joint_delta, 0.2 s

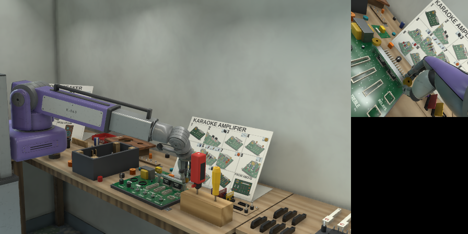R joints 61 79 142 38 -76 -89, 442 -487 75, 0 0 -100, 94 33 0, 18, tips 15 31 122, 24 63 123, 6 65 123, -8 31 77, -18 32 69. Torso joints 690. Base. Camera -685 -1486 646, 71 67 -21, 69 -72 3

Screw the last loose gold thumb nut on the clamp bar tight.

R498497483496560577485t501510497i499495499m499495498r500499496l502499496 B500500500
